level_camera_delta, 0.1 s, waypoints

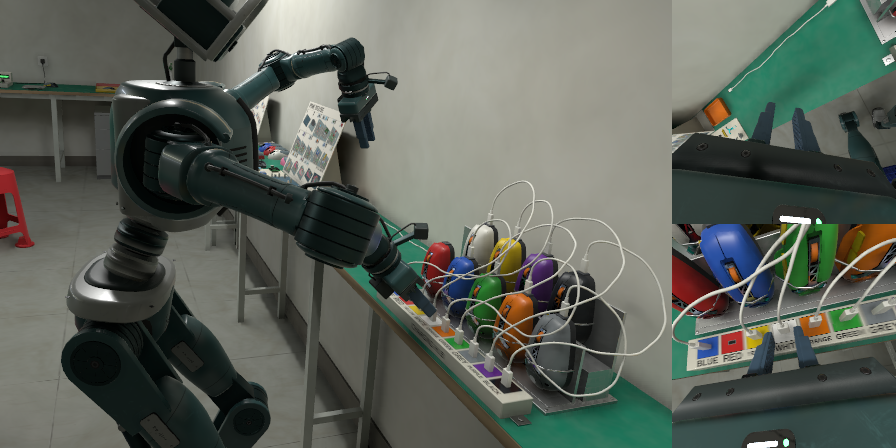R 194 447 1019, 66 71 24, 34 0 -94, 28. L 88 208 1419, 30 91 29, -40 40 -83, 26. Base. Camera 1307, 2 28 96, 100 -7 0

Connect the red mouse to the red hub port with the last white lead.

R474455492499499501500 L498500502507509509500 B500500500
